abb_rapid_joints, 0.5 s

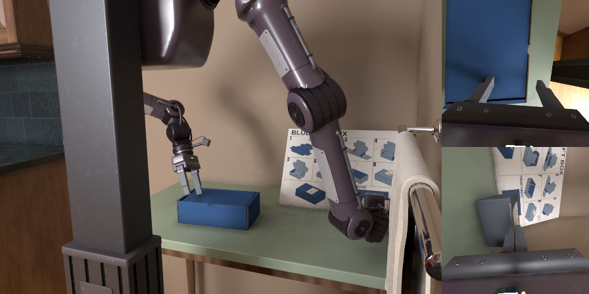R joints -4 31 -34 33 46 42 -21, 423 -483 863, 99 -1 -14, 14 0 99, 0. L joints 42 32 -79 79 -63 -9 39, 357 66 882, -24 -35 -90, -96 -4 27, 82. Torso joints 945. Base. Camera -649 -485 1226, 90 40 -17, 40 -92 -3
T_ROB_R: MoveAbsJ [-4.0,31.0,-34.2,32.8,46.5,42.0,-21.4], vmax, fine, tool0;
T_ROB_R: g_MoveTo 0.0;
T_ROB_L: MoveAbsJ [42.2,31.8,-79.2,78.7,-62.6,-9.3,39.4], vmax, fine, tool0;
T_ROB_L: g_MoveTo 81.6;
Set_torso [945.1];
Set_base [0.0,0.0,0.0];

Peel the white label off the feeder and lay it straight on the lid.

T_ROB_R: MoveAbsJ [-17.2,53.6,-40.3,68.6,45.0,16.2,-21.3], vmax, fine, tool0;
T_ROB_L: MoveAbsJ [42.2,31.5,-79.3,77.9,-62.6,-9.0,39.2], vmax, fine, tool0;
T_ROB_L: g_MoveTo 82.1;
Set_base [-0.1,0.0,0.0];
